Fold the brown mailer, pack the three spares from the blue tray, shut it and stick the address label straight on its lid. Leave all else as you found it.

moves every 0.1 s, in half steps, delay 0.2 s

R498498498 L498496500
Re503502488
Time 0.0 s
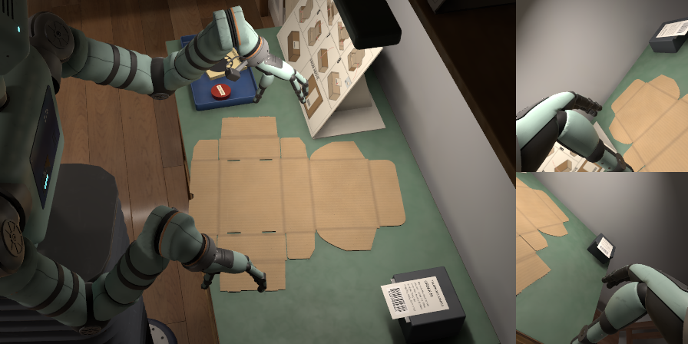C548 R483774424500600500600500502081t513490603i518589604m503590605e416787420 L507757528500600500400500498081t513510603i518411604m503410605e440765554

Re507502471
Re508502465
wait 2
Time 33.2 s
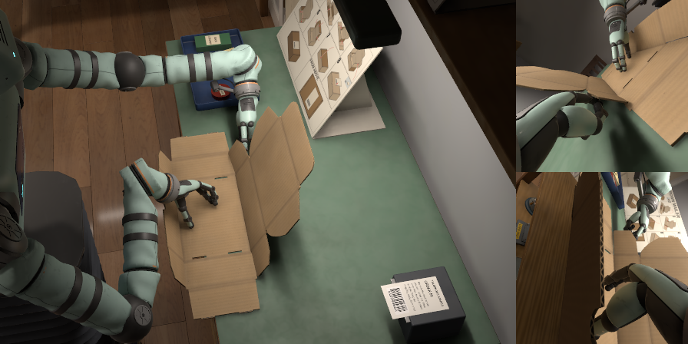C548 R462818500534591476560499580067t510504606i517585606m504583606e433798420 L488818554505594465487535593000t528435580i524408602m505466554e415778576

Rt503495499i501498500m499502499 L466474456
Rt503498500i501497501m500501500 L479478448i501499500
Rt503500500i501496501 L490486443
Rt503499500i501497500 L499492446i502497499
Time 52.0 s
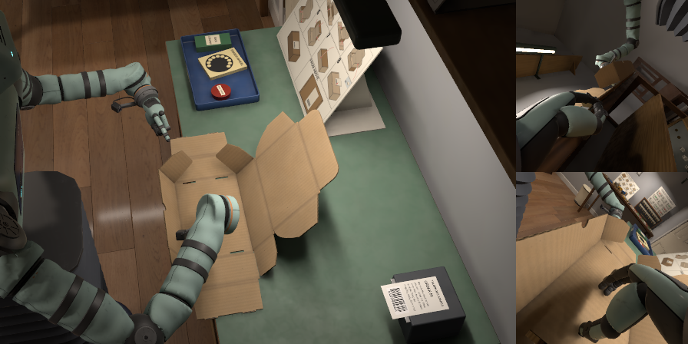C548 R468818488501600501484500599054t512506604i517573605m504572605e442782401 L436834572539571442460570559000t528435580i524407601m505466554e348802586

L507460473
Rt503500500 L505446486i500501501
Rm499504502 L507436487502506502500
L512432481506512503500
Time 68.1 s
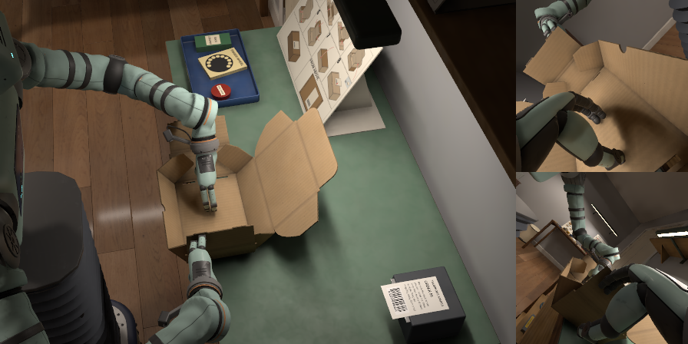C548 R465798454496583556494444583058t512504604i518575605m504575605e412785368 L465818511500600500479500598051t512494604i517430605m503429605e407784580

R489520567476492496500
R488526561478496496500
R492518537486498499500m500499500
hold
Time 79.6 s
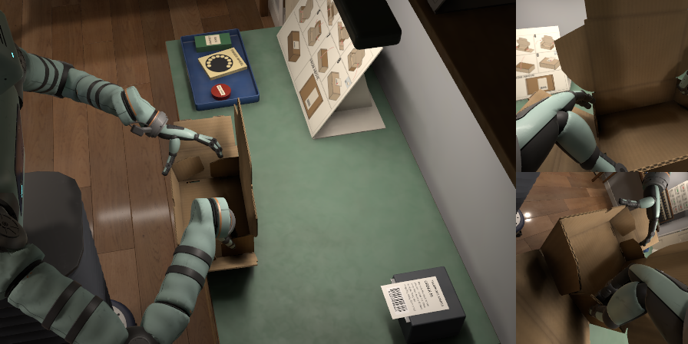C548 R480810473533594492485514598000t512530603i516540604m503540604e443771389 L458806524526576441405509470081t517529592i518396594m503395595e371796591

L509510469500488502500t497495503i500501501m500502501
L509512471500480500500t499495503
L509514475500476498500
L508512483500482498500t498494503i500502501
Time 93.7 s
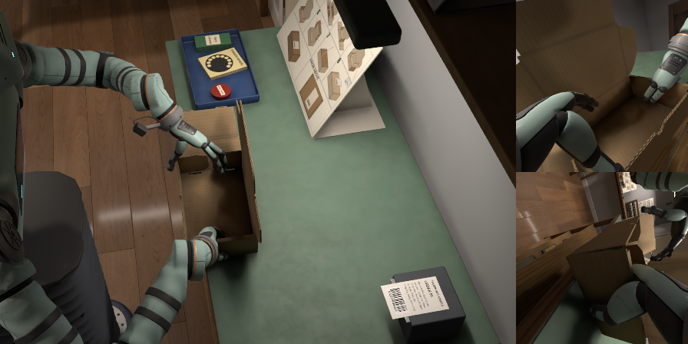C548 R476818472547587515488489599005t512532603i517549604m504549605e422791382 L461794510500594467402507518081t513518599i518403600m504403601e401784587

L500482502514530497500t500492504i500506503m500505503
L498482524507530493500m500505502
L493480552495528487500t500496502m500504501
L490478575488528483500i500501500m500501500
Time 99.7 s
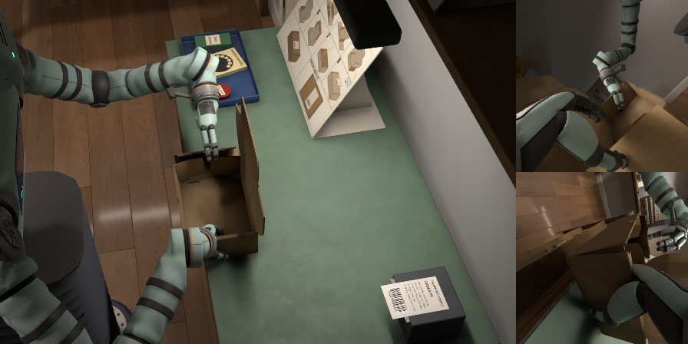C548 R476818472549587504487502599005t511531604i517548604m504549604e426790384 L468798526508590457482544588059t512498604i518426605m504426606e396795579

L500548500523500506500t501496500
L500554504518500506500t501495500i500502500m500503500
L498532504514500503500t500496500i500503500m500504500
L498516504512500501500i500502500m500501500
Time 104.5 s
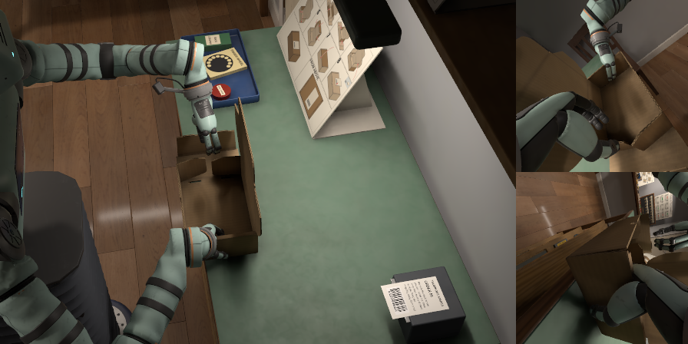C548 R476818472549587504488502599005t511531603i517548604m504549604e426790384 L466794530500600500451500587029t512481604i518440605m503439605e402780589

L500500504500464500500t500507500i500493500m500493500
L500500502500464500500t500503500i500498500m501498500
L498498504500464500500t501507500i500493500m501493500
L498498504500464500500t501502500i500498500m500498500e494506499
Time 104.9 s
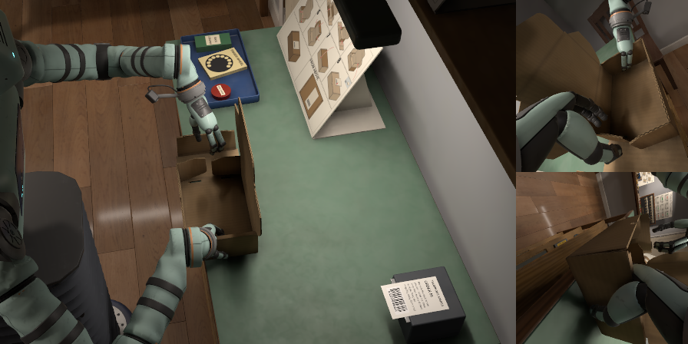C548 R476818472549587504488502599005t511531603i517548604m504549604e426790384 L466794531500600500429500570041t512487604i518434605m503434605e400782590

L498500504500464500500t500506500i500494500m500494500
L498500504500464500500t500502500i500499500m500499500
L498500504500464500500t500507500i500494500m500494500
L500500504500464500500t500511500i500489500m500489500
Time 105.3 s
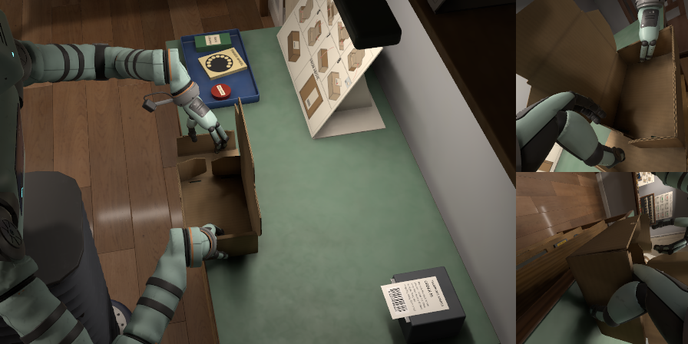C548 R476818472549587504488502599005t511531603i517548604m504549604e426790384 L465795532500600499412500547051t513492604i518429605m503428605e398782590

L500506502502464500500m500490500
L498514502502464500500t500501500i499500500m500499500e503514486
L498520502500464500500t500502500i500499500m500498500
L498524500500464500500t500504500i500496500m500496500
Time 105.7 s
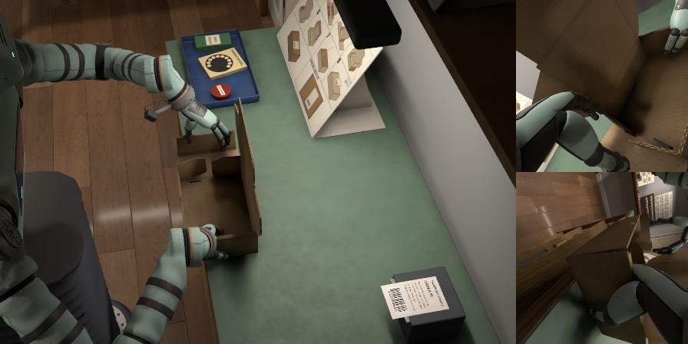C548 R476818472549587504488502599005t511531603i517548604m504549604e426790384 L465796533500600500402500521072t513503604i518418605m503418605e399782590

L498526500500466500500
L500528500500468500500t500502500i500499500m500498500
L500534498500478500500t500502500i500499500m500498500
L501538488m500498500
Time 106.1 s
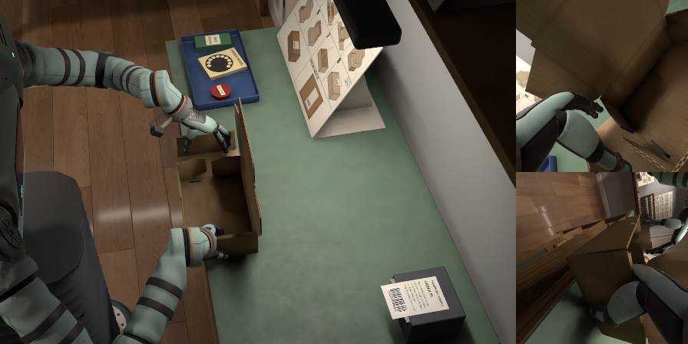C548 R476818472549587504488502599005t511531603i517548604m504549604e426790384 L465801533500600499400500494080t512507604i518414605m503415605e399786586

L503526472502498498500
L504512458
L507502450500500500500
L509498449t501500500
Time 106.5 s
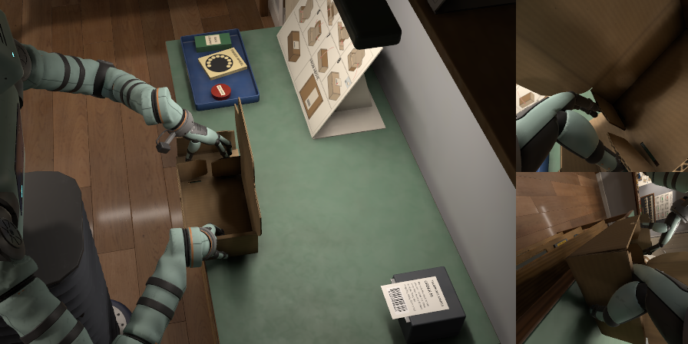C548 R476818472549587504488502599005t511531603i517548604m504549604e426790384 L466809530500600500401500484081t512508604i518413605m503413605e399790582

L507498448t502500500i501499500
L507498454t503501500
L503496472
Lt503502500
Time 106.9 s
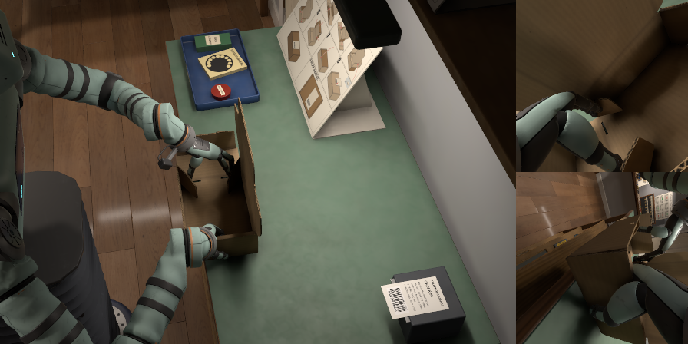C548 R476818472549587504488502599005t511531603i517548604m504549604e426790384 L467810519500600500401500484081t511507604i517414605m503413605e405792573

hold
L500498500
hold
L500496502t500498501i500502501m500502500
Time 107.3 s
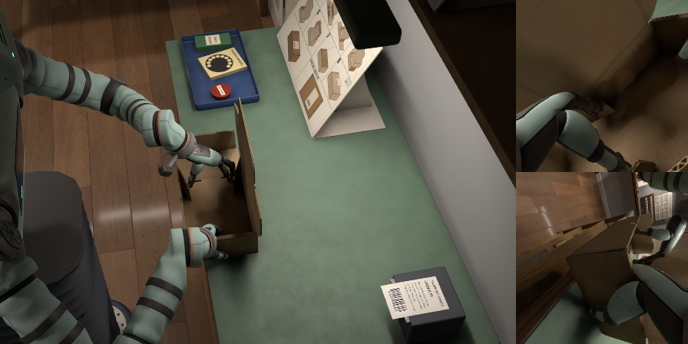C548 R476818472549587504488502599005t511531603i517548604m504549604e426790384 L468809516500600500401500484081t514508604i518413605m503413605e406793570

L497494510t499494502i500503501
L496490520t499481503i499512502m500506500
L495484526t500468501i499520502m500511500
Rt502513495m500497500 L496478524t501468499i499521501m500511500
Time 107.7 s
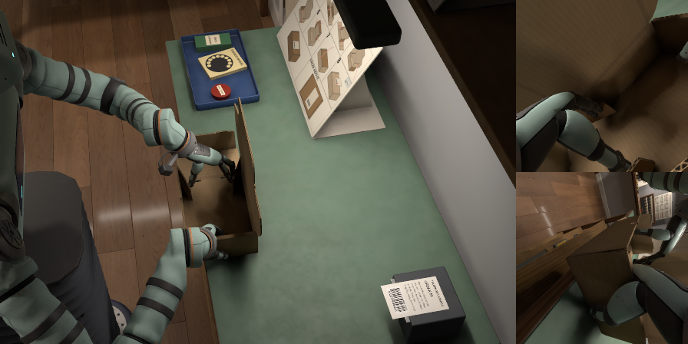C548 R476818472549587504488502599005t511531603i517548604m504549604e426790384 L468809517500600500401500484078t514506605i518415606m503415605e406793571

L496462518t501477496i500515499m500509500
L497446512500504500500t501485493i500513496m500511498
L499444510500514500500t500501497i500502497m500505499
L499448510500526500500t499515501i501497499m500508500
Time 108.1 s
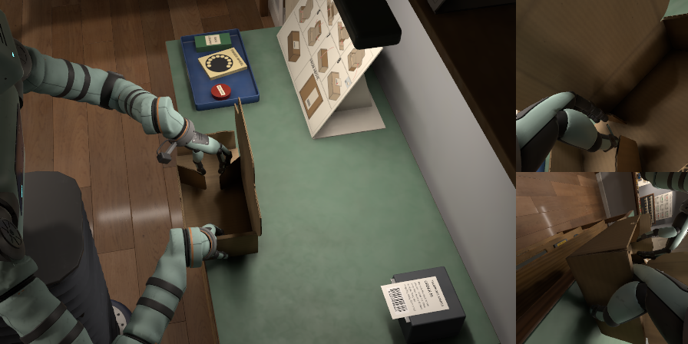C548 R476818472549587504488502599005t511531603i517548604m504549605e426790384 L467804522500600500401500484027t514472605i517438607m503427606e406791574

L497456510500532500500t498522503i501489501m500500501
L499472506500520500500t499522502i501486501m500493501
L500490502t500517500i500487500m500489500
hold
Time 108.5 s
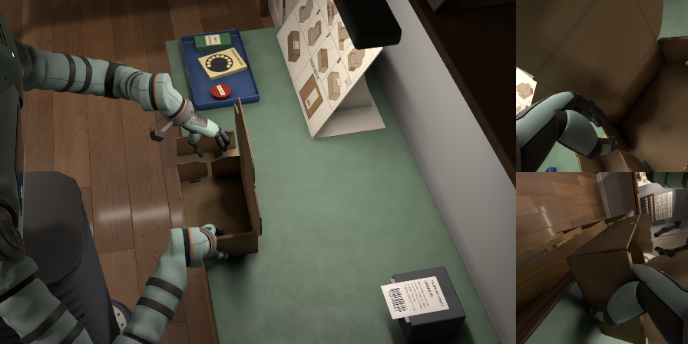C548 R476818472549587504488502599005t511531603i517548604m503549605e426790384 L467793524500600499400500501030t513480604i518438605m503435605e408786579

R500498500 Lt500505500i500496500
hold
L498496500
hold
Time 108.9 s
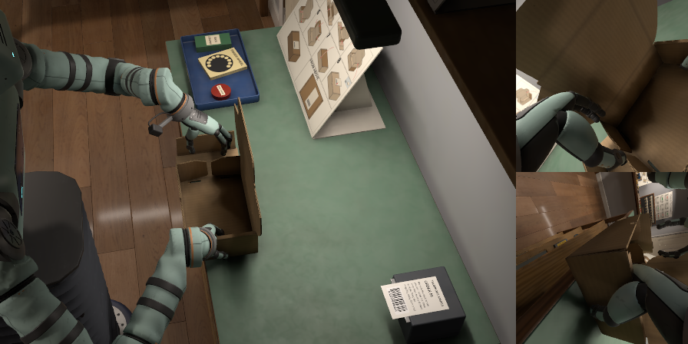C548 R476818472549587504488502599005t511531603i517549604m503549605e426790384 L467792524500600500400500503058t513496604i518425605m503425605e408785579

hold
R496502500 L498490502500508500500
R496506500 L497480506502518500500
Rm500496497 L497470510502526498500
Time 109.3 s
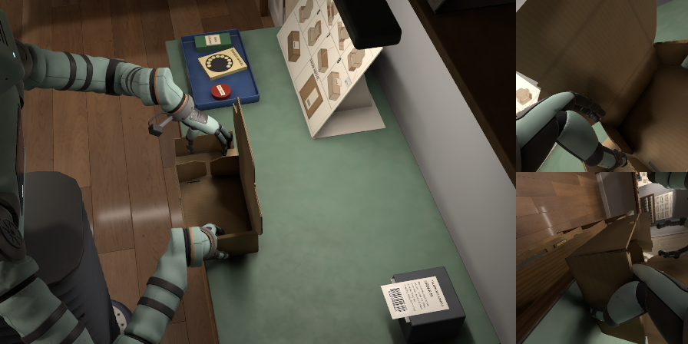C548 R476818472549587504488502599005t511531603i517549604m503550605e426790384 L467792524500600499400500503059t513497605i518425605m503424605e408785579

L497466512500532498500t500499500i500501500m500502500
L496472518496536496500t500495500i500502500
L495482526495536491500t500499500i500501500m500501500e470518515
R498504500500500500500 L495490530493534489500e463526510
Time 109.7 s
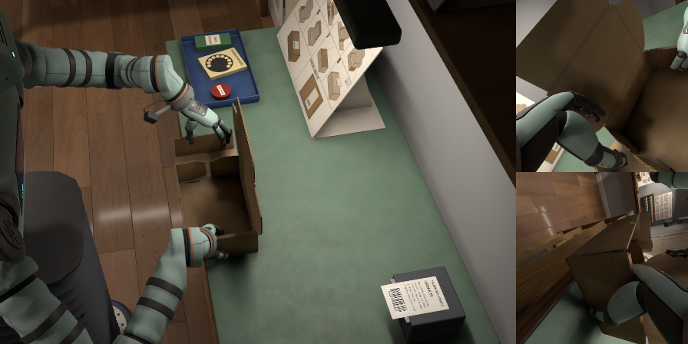C548 R476818472549587504488502599005t511531603i517549604m503549605e426790384 L467787526501600500402501522059t513496605i518425605m503425605e407782582

L495494532493534489500e463524510
L495496532493534489500e465520509
L493496529493534489500e469518507
L495494530493534489500e473514505
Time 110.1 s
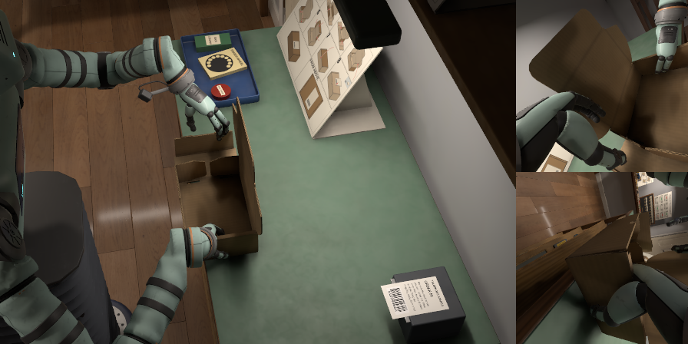C548 R476818472549587504488502599005t511531603i517549604m503549604e426790384 L466784532507600494412509547056t513495605i518426605m503426605e400786586

L495496530493534489500e478512504
L495498530491532489500e480512502
L495500530489530487500e482514498
L495508528485528486500e481522490
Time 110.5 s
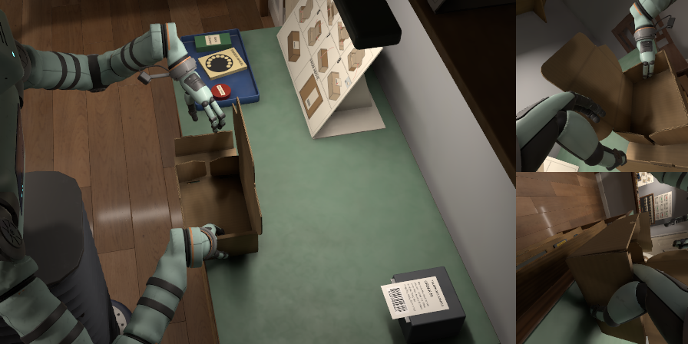C548 R476818472549587504488502599005t511531603i517549604m503549604e426790384 L465783538513598485429520567056t513495605i518426605m503426605e393789588

L496516524479526488500e480528482
L496518520475524487500
L496520520475524487500
L496520520477524490500
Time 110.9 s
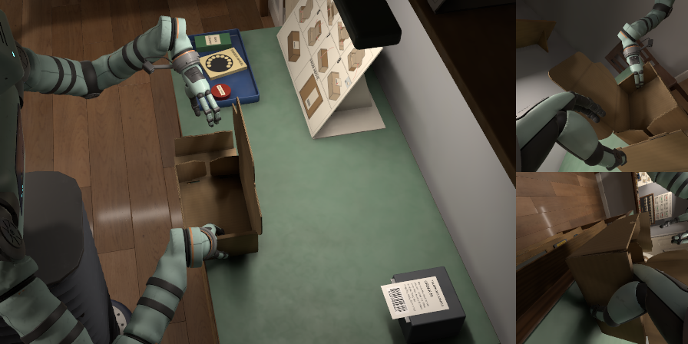C548 R476818472549587504488502599005t511531603i517549604m503549604e426790384 L465785544518594470447535578056t513495605i518426605m503426605e388794586

L496520518477524490500
L498520518475524487500
L498518516475524487500
L498518516475522489500
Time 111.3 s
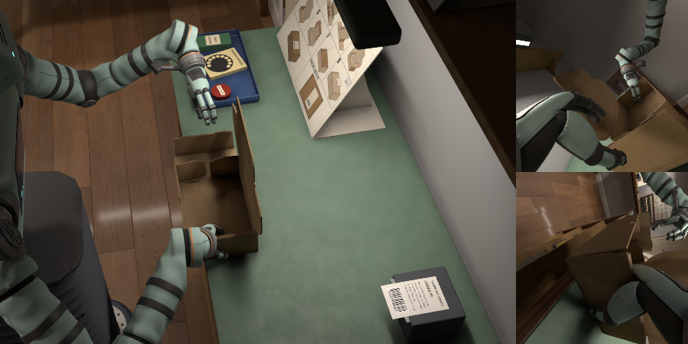C548 R476818472549587504488502599005t511531603i517549604m503549604e426790384 L464790548518584449466554577056t513495605i518426605m503426605e386798583

L499518514477520490500
L497510508487514493500
hold
hold
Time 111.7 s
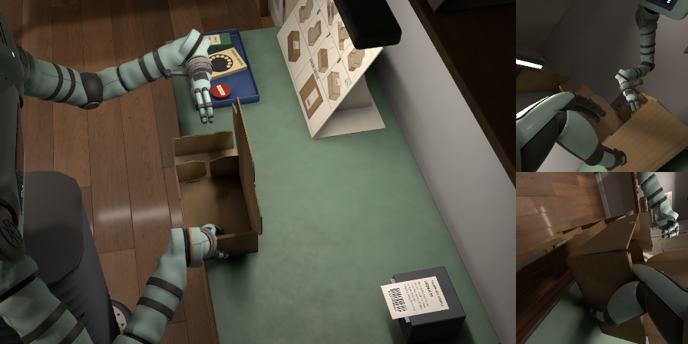C548 R476818472549587504488502599005t511531603i517549604m503549604e426790384 L464794551515571431484571569056t513495605i518426605m503426605e389798581

L501506492t500503500i500497500m500497500
L501514486500498500500
L499518486498498500500t500508500i500493500m500493500
L499518486t500503500i500498500m500497500
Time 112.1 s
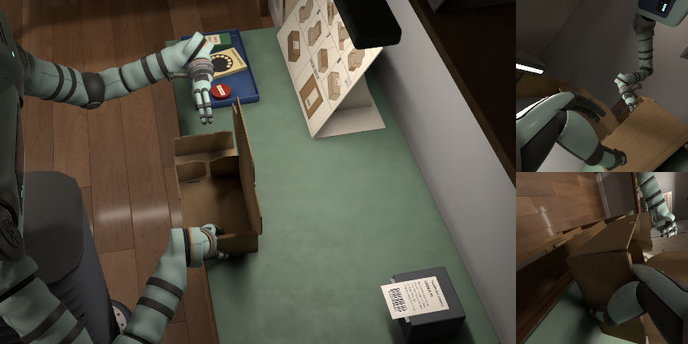C548 R476818472549587504488502599005t511531603i517549604m503549604e426790384 L464795551514569429487572568058t513496605i518425606m503425605e389798581

L501518486498498500500t500507500i500494500m500494500
L502518484496498500500t500503500i500497500m500497500e502514476
L500518482t500507499i500493499m500492500
L502518480i500495499
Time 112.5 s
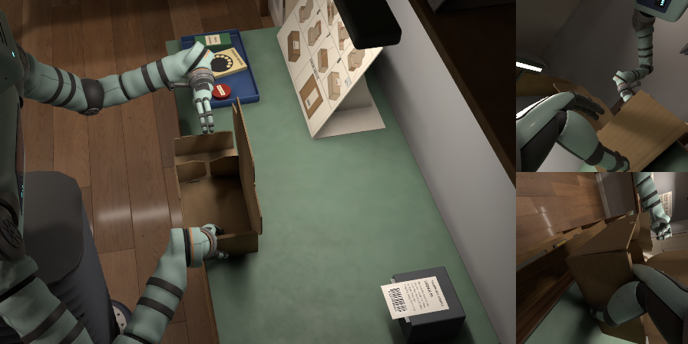C548 R476818472549587504488502599005t511531603i517549604m503549604e426790384 L464800548515568428486573567070t512502605i518419606m503420605e389800577

L502516476
L503512474
L503500474502500500500
L504486476504500500500
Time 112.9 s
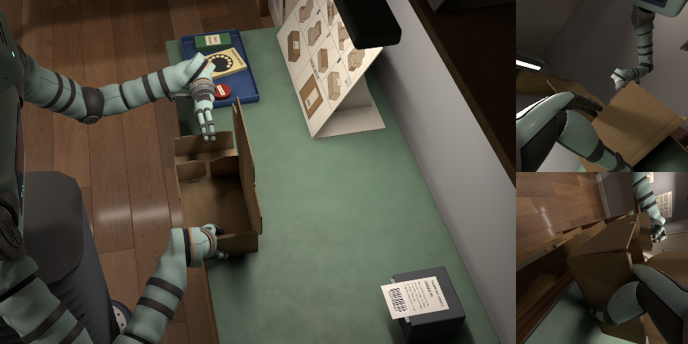C548 R476818472549587504488502599005t511531603i517549604m503549604e426790384 L465804543515567427486574566081t512509604i518412605m503412605e389803573

L504478478506500501500
L503476474508500501500
L503476468510500503500
L506480464510500503500
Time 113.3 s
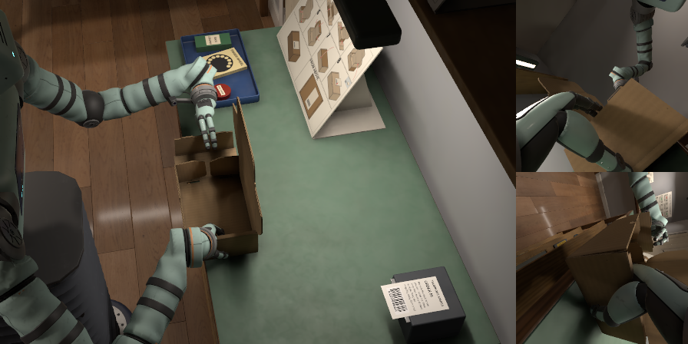C548 R476818472549587504488502599005t511531603i517549604m503549604e426790384 L466803538515569429486572568081t512510603i518412605m503412605e390804571

L506486458508500501500t501497501
L507490452508500501500t501495502
L509496449510500503500e517504474
L509502451510500503500t502487505e517506472
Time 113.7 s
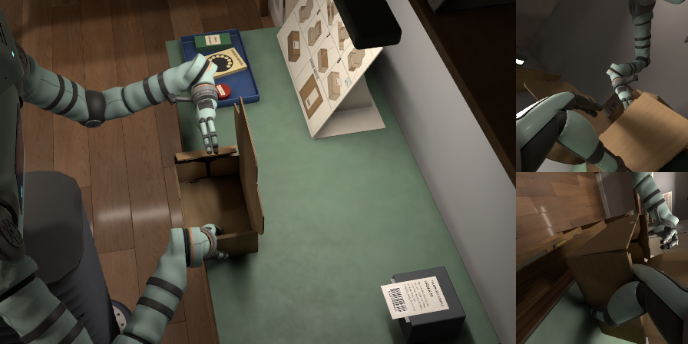C548 R476818472549587504488502599005t511531603i517549604m503549604e426790384 L467799531514575435484566573081t512515601i518412605m503412605e392803570

Ri501498500m500497500 L506506464504500500500t503481508
Lt503476509
Lt503473510
R498506500 Lt504470510
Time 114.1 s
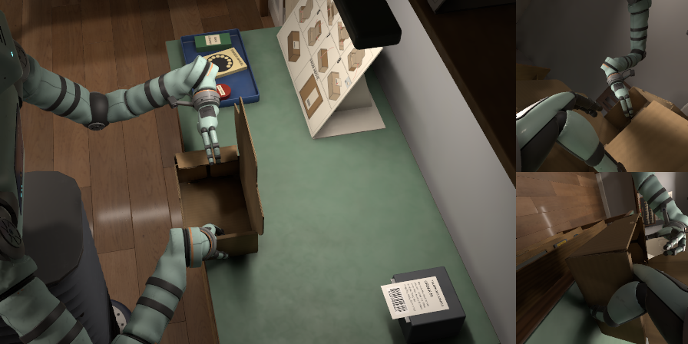C548 R476818472549587504488502599005t511531603i517548604m503549604e426790384 L469797524513582444483558580081t511524597i518412605m503412605e395802567

Lt504468510
Lt504466509
Lt504465508
Lt504467507
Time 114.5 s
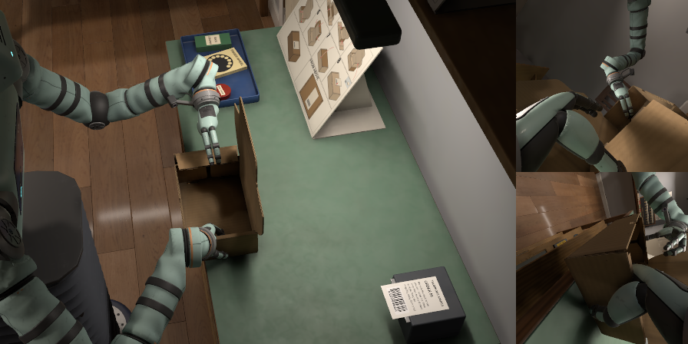C548 R476818472549587504488502599005t511531603i518548604m503549605e426790384 L469797524513582445483557580081t512520599i518412605m503412605e396802568

Lt505468505
hold
hold
Lt504485501
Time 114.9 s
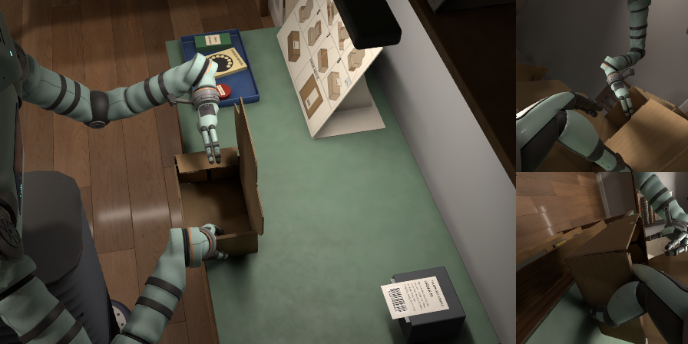C548 R476818472549587504488502599005t511531603i518548604m503549605e426790384 L468796524513583445483556581081t512508604i518412605m503412605e396802568

Lt503500500
Rt503514495i500499500m500497498 Lt502511501
Lt502516500
Lt502520499
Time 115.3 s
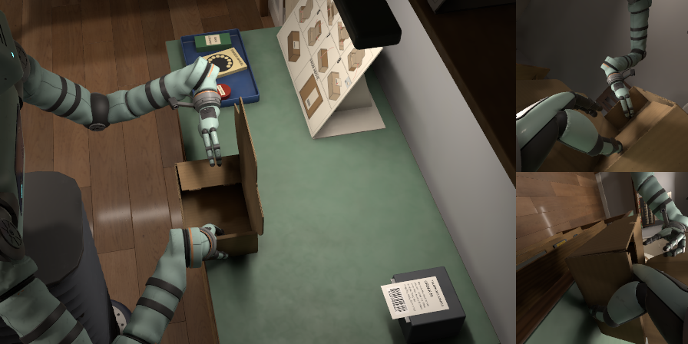C548 R476818472549587505488502599005t511531603i518548604m503549605e426790384 L469797523513581443483558579058t514483607i518412605m503412605e396803567

Lt502525497
Lt503529495
R500506500 Lt503532493
Lt503535491
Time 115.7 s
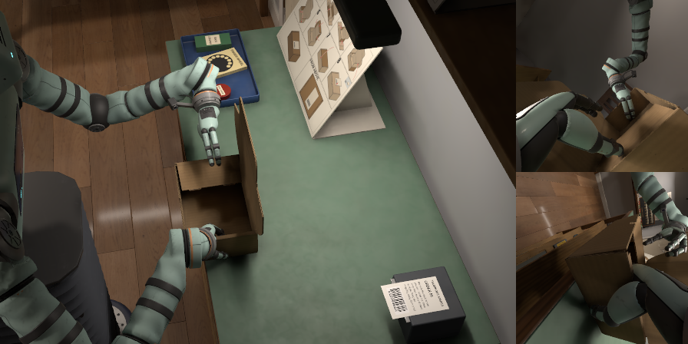C548 R476818472549587505488502599005t511531603i517548604m503549605e426790384 L469797522513580442484560579061t513486607i518412605m503412605e395803567

Lt503538489
Lt503540487
Lt503542485
Lt503544482
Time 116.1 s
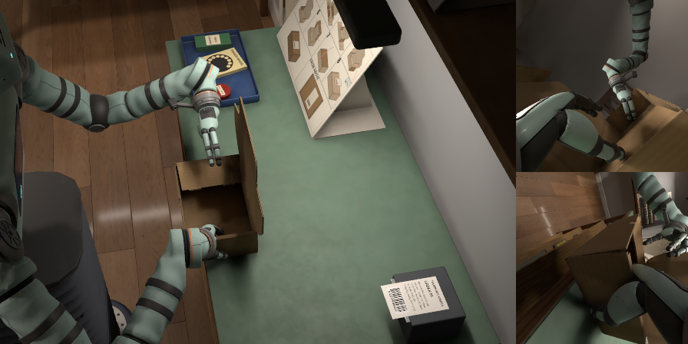C548 R476818472549587505488501599005t511532603i517549604m503550605e426790384 L469796522513580441484560578066t513490607i518412605m503412605e396803566

Lt504545480
Lt504545479
Lt504545479
Lt505545478
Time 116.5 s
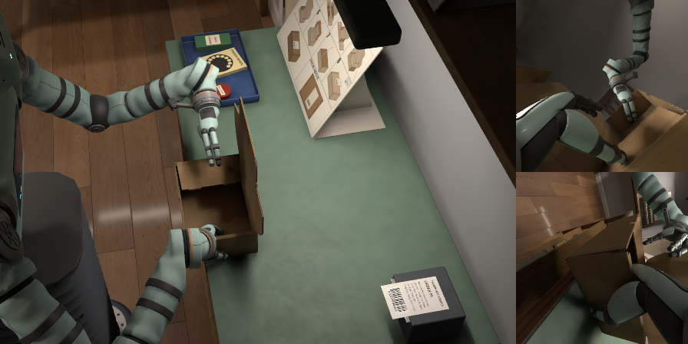C548 R476818472549587505488501599005t511532603i517549605m503550605e426790385 L469795521513580441484560578070t513494607i518412605m503412605e396803566

hold
Lt505545477
hold
Lt506545477
Ri500497499m501495498 L499514512
L499498512498500502500
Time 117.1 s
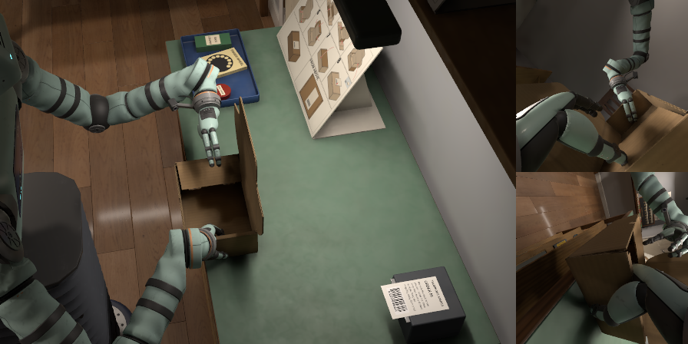C548 R476818472549587505488501599005t511532603i517549605m503550605e426790385 L469795521513580441484560578071t513495607i518412605m503412605e396803566

L496486516494500501500t506541478
L496472516490500499500t503511492
L493472529494500497500t496500499i500504501m500505500
L489482549496500498500t494492505
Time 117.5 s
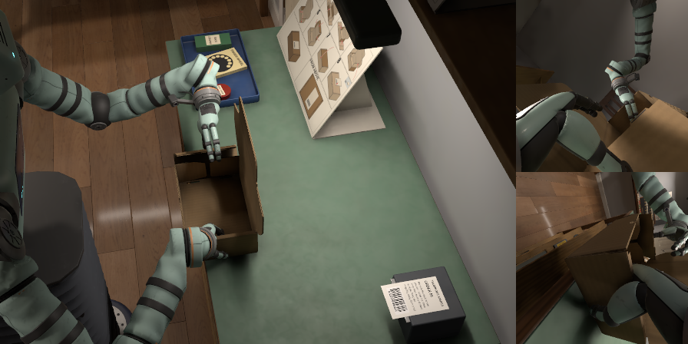C548 R476818472549587504488502599005t511531604i517548604m504549605e426790384 L469793523513578439483562577081t519531591i518412605m503412605e396802568

L488500559494500499500t494489506i500506500m500505500
L488518555494500499500t497490506i500505500m500504500
L489530549496500500500t499489506i500504500m500505500
L491534545496500500500t500488506i500504500m500505500e487502507
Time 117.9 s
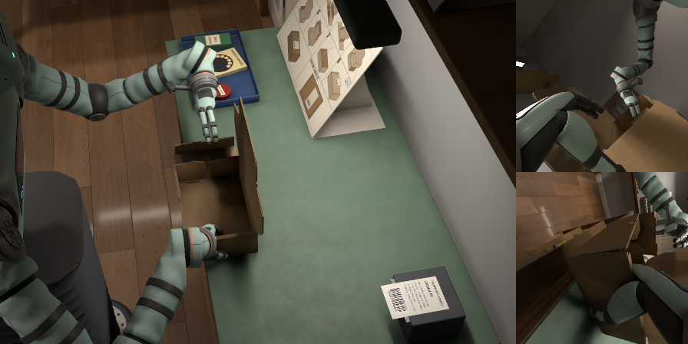C548 R476818472549587505488502599005t511531603i517549604m504549605e426790384 L467791534514576436484565574081t513522597i518418605m503417605e394800573

L492528535m500504500e492502501
L494512516t500488503
L498502502t500488502
Lt500493501
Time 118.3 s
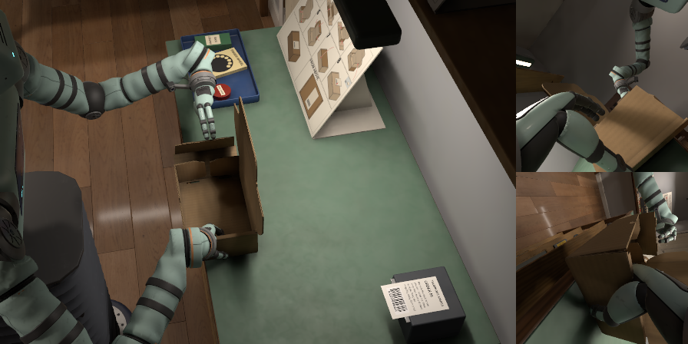C548 R476818472549587505488502599005t511531603i517549604m504549605e426790384 L465797542514574434485567573075t513510603i518423605m503423605e391801575

Lt500496500
hold
L497508506492500497500t500493501i500506500m500503500
L494524518478500496500t500497500i500503500
L493536511474500495500t500497500
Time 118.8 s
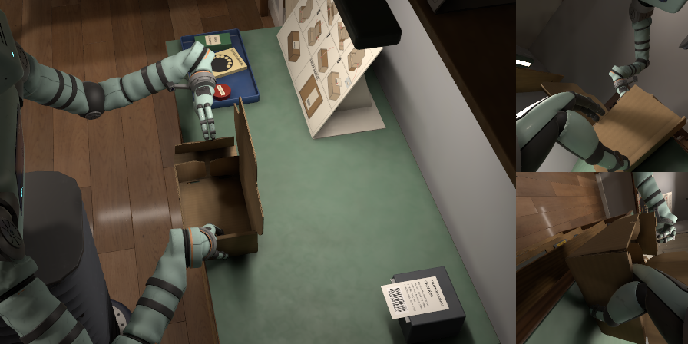C548 R476818472549587505488502599005t511531603i517549604m504549605e426790384 L465798542514574435484567573064t513500605i518423605m503423605e390801576

L499538488482500496500m500499500
L505528466492500497500t500498500i500504500m500502500
L506514458t500496500i500505500m500503500
L506502460510500503500t500495500m500504500
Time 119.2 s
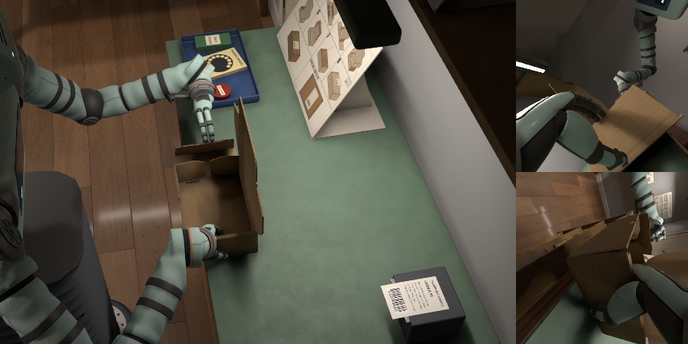C548 R476818472549587504488502599005t511531603i517549604m504549605e426790384 L465804543516563424487578561058t513496605i518426605m503424605e389804572

L506496458521500506500t501488501i500503500m500503500
Ri501501501m500498499 L506492460529500507500t501484501i500504500
L506494458531500507500t502482502m500502500
L508496459531500507500t502480502i500503500e519494494
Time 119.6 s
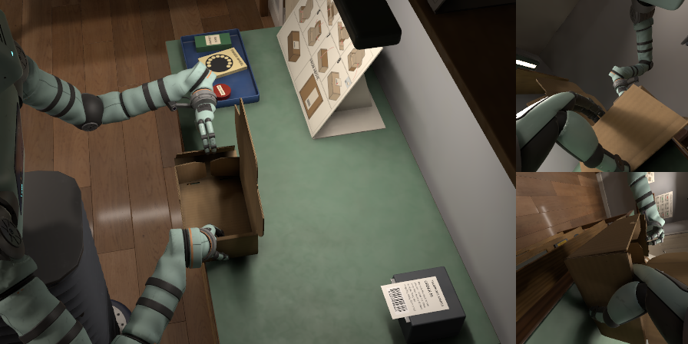C548 R476818472549587504488502599005t511529604i517546604m504547604e425790384 L466806537515570430485572568064t511506604i518431605m503428605e389805569

L506500462524502504500t502478502i500503500m500502500
L505502474508502501500t502476502
L502504484498500500500t502474501i500503499
Lt501487501i500490500m500495500
